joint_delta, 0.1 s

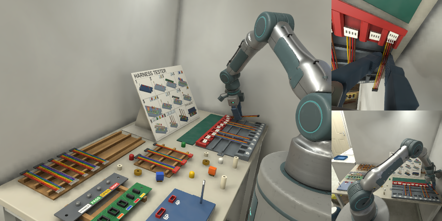R joints 55 53 80 -35 46 149, 333 -617 32, -28 -32 -91, 5 -95 32, 13. Torso joints 129. Base. Camera 165 756 466, 38 -87 -31, -90 -42 8

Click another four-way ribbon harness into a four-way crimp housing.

R508491518519460494494
